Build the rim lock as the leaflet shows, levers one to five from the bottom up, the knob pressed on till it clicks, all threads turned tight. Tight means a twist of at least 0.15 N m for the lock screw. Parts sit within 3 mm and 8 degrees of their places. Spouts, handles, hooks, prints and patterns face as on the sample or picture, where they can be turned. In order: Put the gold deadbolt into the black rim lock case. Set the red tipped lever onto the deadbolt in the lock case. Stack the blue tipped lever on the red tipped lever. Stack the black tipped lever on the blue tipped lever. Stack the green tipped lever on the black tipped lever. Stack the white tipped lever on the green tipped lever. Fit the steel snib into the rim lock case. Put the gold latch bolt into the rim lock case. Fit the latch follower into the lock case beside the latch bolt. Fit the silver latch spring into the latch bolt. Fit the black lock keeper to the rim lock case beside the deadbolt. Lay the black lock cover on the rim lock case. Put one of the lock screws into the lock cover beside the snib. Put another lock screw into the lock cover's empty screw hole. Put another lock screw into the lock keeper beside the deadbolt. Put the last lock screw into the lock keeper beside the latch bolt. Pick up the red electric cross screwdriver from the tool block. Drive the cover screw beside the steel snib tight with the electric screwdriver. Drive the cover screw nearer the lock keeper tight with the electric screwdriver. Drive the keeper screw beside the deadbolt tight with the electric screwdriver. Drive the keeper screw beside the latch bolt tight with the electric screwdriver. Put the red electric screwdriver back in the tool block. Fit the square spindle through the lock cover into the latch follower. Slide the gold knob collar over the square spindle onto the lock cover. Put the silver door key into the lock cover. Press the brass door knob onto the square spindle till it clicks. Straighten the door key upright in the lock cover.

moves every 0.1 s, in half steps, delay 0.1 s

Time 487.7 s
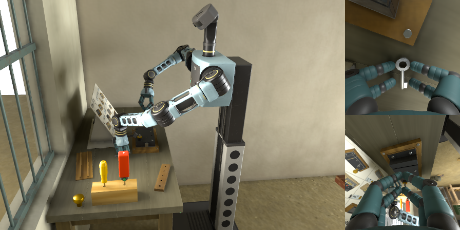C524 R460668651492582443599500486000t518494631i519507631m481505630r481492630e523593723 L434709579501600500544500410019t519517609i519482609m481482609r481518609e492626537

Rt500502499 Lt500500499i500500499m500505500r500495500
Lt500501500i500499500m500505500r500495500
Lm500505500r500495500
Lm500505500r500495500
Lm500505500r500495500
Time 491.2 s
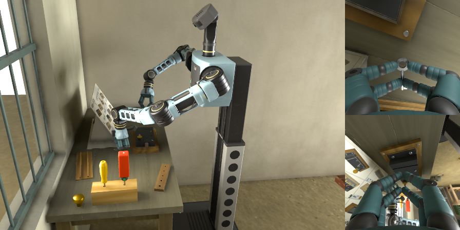C524 R460668651492582443599500486000t518494631i519507631m481505630r481492630e523593723 L434699579500600500544500410015t519515608i519484608m481493608r481507608e491623532

L507496500500512500500
L509492503501526502500
L512488507501538502500
L515484509500552500500
L518480512500564500500
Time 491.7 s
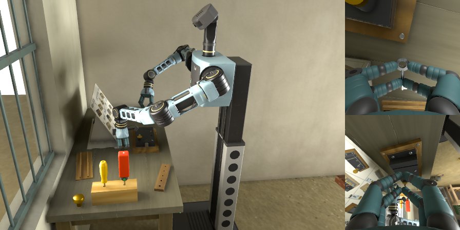C524 R460668651492582443599500486000t518494631i519507631m481505630r481492630e523593723 L435697580500600500524500403015t519515608i519484608m481493608r481507608e490623530

L521478515500572500500
L521478515500574500500
L521478515500574500500
L521478515500576500500
L521478515500576500500
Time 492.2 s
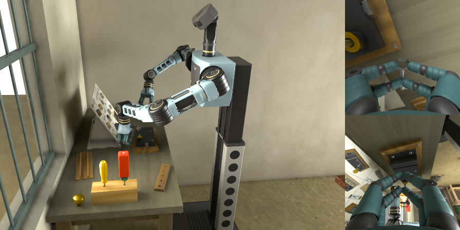C524 R460668651492582443599500486000t518494631i519507631m481505630r481492630e523593723 L439693584500600500467500405015t519515608i519484608m481493608r481507608e489620528

L523478516500576500500
L523476516500576500500
L520476516500576500500
L520478516500576500500
L521478515500576500500t500490492i500516487
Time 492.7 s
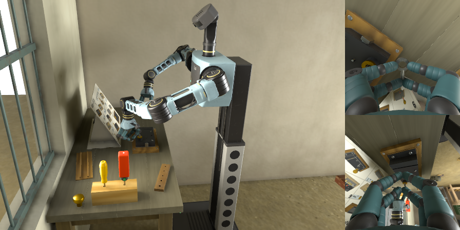C524 R460668651492582443599500486000t518494631i519507631m481505630r481492630e523593723 L444688588500600500420500440015t519515608i519484608m481493608r481507608e488617527

L521480515500576500500
L523480516500576500500
L524480518501576497500
L523480516499576498500
L524482518500576500500
